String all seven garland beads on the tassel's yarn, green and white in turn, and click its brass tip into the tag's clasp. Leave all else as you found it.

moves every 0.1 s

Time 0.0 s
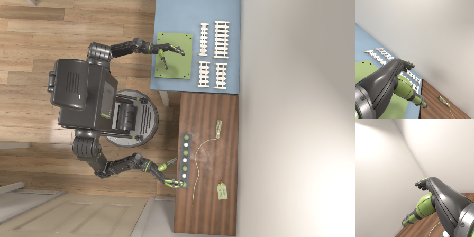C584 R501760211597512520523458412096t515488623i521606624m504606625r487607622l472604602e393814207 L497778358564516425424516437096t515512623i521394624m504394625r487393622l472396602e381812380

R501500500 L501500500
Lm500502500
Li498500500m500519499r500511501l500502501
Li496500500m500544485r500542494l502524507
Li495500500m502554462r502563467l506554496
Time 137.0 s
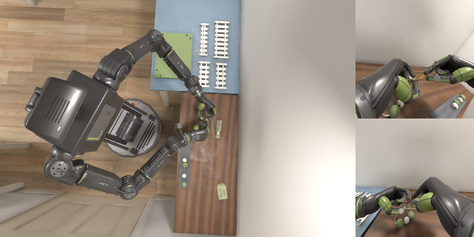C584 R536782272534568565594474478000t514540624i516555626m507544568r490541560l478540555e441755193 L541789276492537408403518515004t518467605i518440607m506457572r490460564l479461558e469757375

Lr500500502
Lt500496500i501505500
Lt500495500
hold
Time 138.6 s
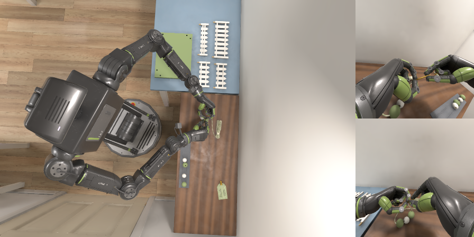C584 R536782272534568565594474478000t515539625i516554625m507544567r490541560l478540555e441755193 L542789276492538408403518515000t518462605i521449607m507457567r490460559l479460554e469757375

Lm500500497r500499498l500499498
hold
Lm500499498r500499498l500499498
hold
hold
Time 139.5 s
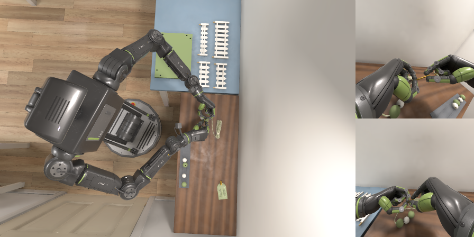C584 R536782272534568565594474478000t514537625i516555625m507544567r490541560l478540555e441755193 L542789276492538408403518515000t518461606i520449607m507455563r490457556l478458551e469757375

Rt501489499i499511499m500500502r500500502l500500501
Rt501489499i499510500l500500502
Rt500493500m500500502r500500503
Rt500498500m500500502l500500502 Lt502491496
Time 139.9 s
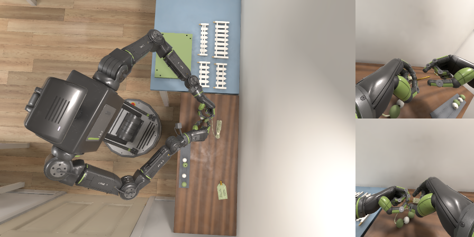C584 R536782272534568565594474478013t515527624i515565625m507544569r490541563l478540556e441755193 L541789276492537408403518515000t517461606i520449607m507455563r490457556l478458551e469757375

Rt500501500m500500502r500500502
Rm500500502r500500502l500500502
R496495494m500500502 L497502498502498500500
R493489485m500500502r500500502 L492506494505494499500
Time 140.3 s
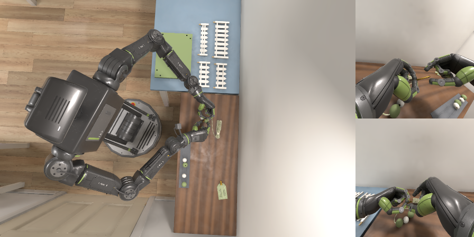C584 R535781270534568565594474478012t515528624i515566625m507544572r490541565l478540559e441754192 L541791276495540408403518513000t517461606i520449607m507455563r490457556l478458551e469757375

R490490473m499500502r500499501l501499501 L486507488509491498500
R488498463501500499500m499500502 L481506481512488498500
R488504458502501499500e481496470 L480504477513487498500
R489506457502501500500m500500501e480494471 L479504477513486498500
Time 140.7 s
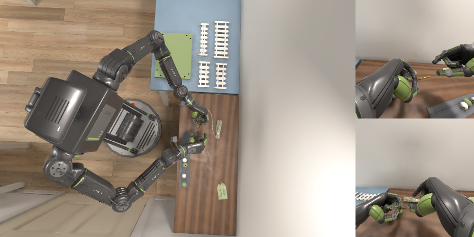C584 R531780254535567566594474476012t515528624i515566625m506543574r490540566l479539559e434753180 L534794267512555417402519499000t517461606i520449607m507455563r490457556l478458551e470757374

R490506457502500500500e480493473 L479504477512486498500
R489506457502500500500e479492475 L479505477512486499500
R489506456501501500500e479491476 L479505477513487499500e501528466
R489506457501501499500e480489478 L479504476514487498500e499530459
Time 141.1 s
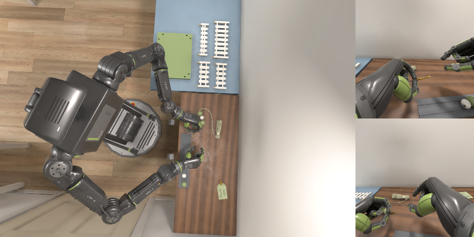C584 R527784235536565567593474475012t515528624i515566625m506543574r490540566l479539559e425749168 L525797258528569433404523483000t517461606i520449607m507455563r490457556l478458551e470768363

R488507457502501499500 L479504476513486498500e495532453
R489506457 L480504476513486498500
R489506457501501500500 L480506476513486498500t503491495i501508496
R489506456502501500500 L480505476513486498500
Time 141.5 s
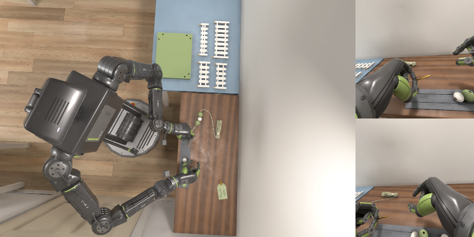C584 R522787215538563568593474473012t515528624i515566625m506543574r490540566l479539559e416744159 L517801248542579456410530468000t518461606i519449608m507455563r490457556l478458551e466781340

R489506459 L480505477513486498500t503493496i501506497e490515443
R491505464501500499500 L480505477513487499500
R494503475 L481508476512487499500
R497501490 L481512476512487498500t502491495i502508495l500500501
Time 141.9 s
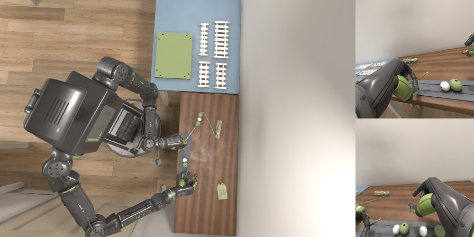C584 R519789201538562569592474472012t515528624i515566625m506543574r490540566l479539559e412738155 L509804238550585481418539457000t519461606i519449608m507455563r490457556l478458551e460786316

R499499499 L485515481510490498500
L492520490505495500500
L498518497
hold
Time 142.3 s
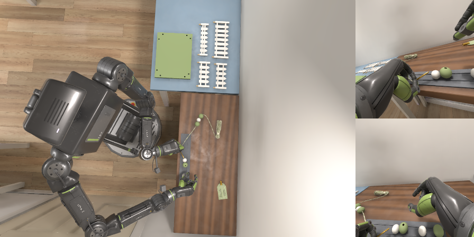C584 R519789201538562569592474472012t515528624i515566625m506543574r490540566l479539559e412737154 L506812234551585491422542455000t519461606i519449608m507455563r490457556l478458551e456786304

L500501502500500500500
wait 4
L499499501
hold
Lt501491495l501500499
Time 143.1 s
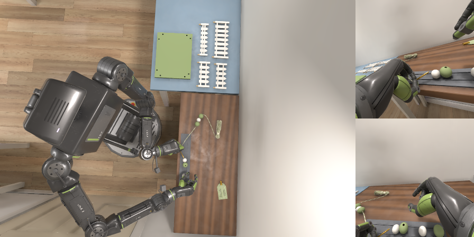C584 R519789201538562569592474472012t515528624i515566625m506543574r490540566l479539559e412737154 L506812234551585491422542455000t519461606i519449608m507455563r490457556l478458551e455786304

R500499502 L500499501
R500499503 L501499502
R500499504
R500499503
hold
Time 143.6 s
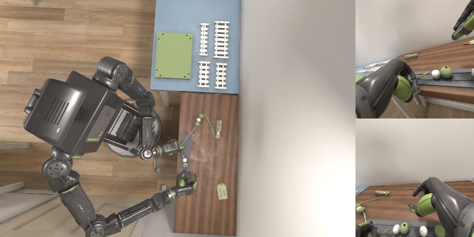C584 R519789202538562569592474472012t515528624i515566625m506543574r490540566l479539559e412738155 L506812234551585491422542455000t519461606i519449608m507455563r490457556l478458550e455786304

R500499501
hold
hold
L500500502504501502500
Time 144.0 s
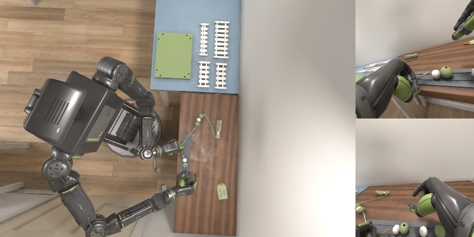C584 R519789202538562569592474472012t515528624i515566625m506543574r490540566l479539559e412738155 L506812234551586492421543455000t519461606i519449608m507455563r490457556l478458550e455786304

L499501503509502505500e507497495
L499500503512502506500
L500500502513503506500
L499501502509502504500
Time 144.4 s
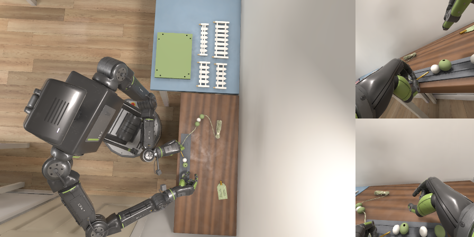C584 R520789202538562569592474472012t515528624i515566625m506543574r490540566l479539559e412738155 L505813235543590505416542466000t519461606i519449608m507455563r490457556l478458550e458785302

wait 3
Lt500492495i502509494
hold
hold
L501498499500500501500
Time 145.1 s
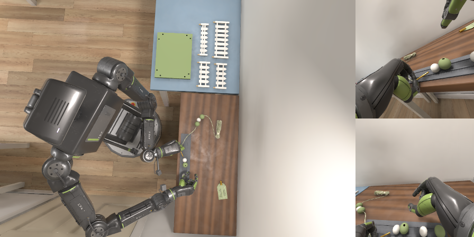C584 R519789202538562569592474472012t515528624i515566625m506543574r490540566l479539559e412738155 L505813235543590506416543467000t519461606i519449608m507455563r490457556l478458550e458784301

L501498497
L502498496e505496494
L502499495e508495494
L503499495e508495493
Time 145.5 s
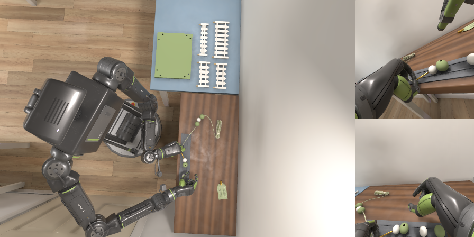C584 R519789202538562569592474472012t515528624i515566625m506543574r490540566l479539559e412738155 L506813233542590507416542467000t519461606i519449608m507455563r490457556l478458550e460783299

L503499494e507495492
L503499494e507494492
L503499494e507494492
L503499494e507494492
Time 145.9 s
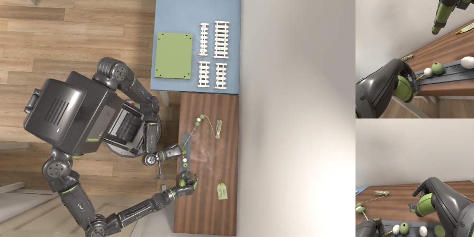C584 R519789202538562569592474472012t515528624i515566625m506543574r490540566l479539559e412738155 L508813230542590507416542467000t519461606i519449608m507455563r490457556l478458550e463781296

L503499494e506495492
L502499497
hold
hold
